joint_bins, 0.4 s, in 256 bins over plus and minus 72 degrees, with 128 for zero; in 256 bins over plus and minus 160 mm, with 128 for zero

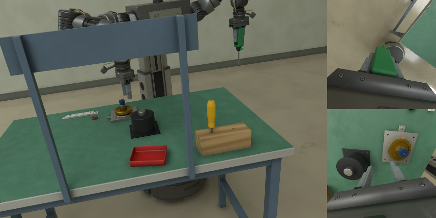R joints 113 60 -121 113 -76 6 54, 448 -427 135, 0 0 -100, -100 4 0, 49. L joints 135 48 -122 134 -72 23 -9, 396 316 254, 0 0 -100, 0 -100 0, 42. Torso joints 771. Base. Camera 1594 -835 575, -81 42 -41, 49 86 -10

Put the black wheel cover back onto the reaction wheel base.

127 117 123 110 134 134 44 114 128 128 128 128 128 128 128 70 127 128 128 128
